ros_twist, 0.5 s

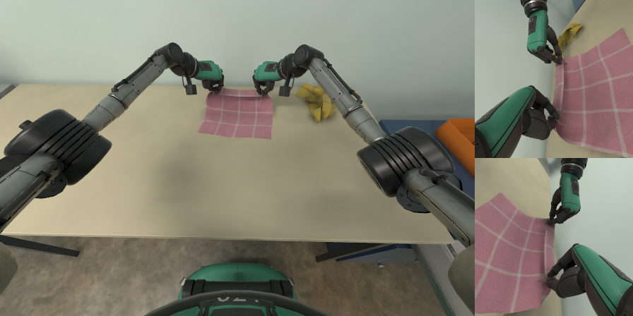R 738 -89 864, 38 -1 -93, 42 89 16, 0, tips 15 37 124, 17 50 125, 6 45 63, -10 43 56, -22 42 51. L 744 85 863, 38 1 -93, -39 91 -15, 0, tips 7 -46 120, 18 -51 123, 6 -45 63, -11 -43 56, -22 -42 51. Base. Head 0 45. Camera 148 0 1254, 58 0 -81, 0 -100 0

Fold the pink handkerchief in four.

right_twist: {linear: {x: 0.045, y: -0.002, z: -0.053}, angular: {x: 0.05, y: -0.17, z: -0.14}}
right_gripper: {position: 0.000}
right_thumb: {thumb_x: 0.000, thumb_y: 0.000, thumb_z: 0.000}
right_index: {index_x: 0.000, index_y: 0.000, index_z: 0.000}
right_middle: {middle_x: 0.000, middle_y: 0.000, middle_z: 0.000}
right_ring: {ring_x: 0.000, ring_y: 0.000, ring_z: 0.000}
right_little: {little_x: 0.000, little_y: 0.000, little_z: 0.000}
left_twist: {linear: {x: 0.046, y: 0.001, z: -0.053}, angular: {x: -0.06, y: -0.16, z: 0.13}}
left_gripper: {position: 0.000}
left_thumb: {thumb_x: 0.000, thumb_y: 0.000, thumb_z: 0.000}
left_index: {index_x: 0.000, index_y: 0.000, index_z: 0.000}
left_middle: {middle_x: 0.000, middle_y: 0.000, middle_z: 0.000}
left_ring: {ring_x: 0.000, ring_y: 0.000, ring_z: 0.000}
left_little: {little_x: 0.000, little_y: 0.000, little_z: 0.000}
cmd_vel: {linear: {x: 0.000, y: 0.000}, angular: {z: 0.000}}
head: {pan: 0.00, tilt: 0.00}
